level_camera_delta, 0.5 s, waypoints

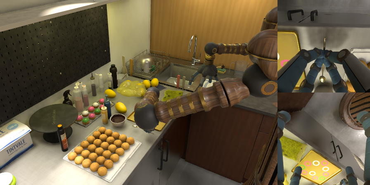R 460 805 1425, 0 100 0, -56 0 -83, 195, tips 0 -110 179, 109 0 179, 0 109 179, -109 0 179. L 60 985 1181, -7 100 4, 27 5 -96, 0, tips 0 8 178, 9 1 178, -1 -10 179, -10 -2 180. Base. Camera 1035, 0 51 86, 100 0 0

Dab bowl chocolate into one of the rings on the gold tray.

R500500500t500500500i500500500m500500500r500500500 L500494501500500500500t500487492i479499487m501522486r523502485
